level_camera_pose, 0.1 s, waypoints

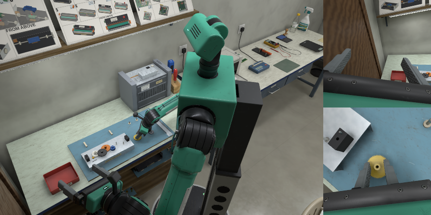R -130 1237 1125, -48 88 5, 10 0 99, 28. L -228 655 429, -80 7 59, 57 38 73, 110. Base. Camera 1278, 1 66 75, 100 -2 0
R467809531452588505510500599028 L443664357420507559557538573110 B500500500

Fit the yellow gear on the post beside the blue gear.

R467810531451587505510500599028
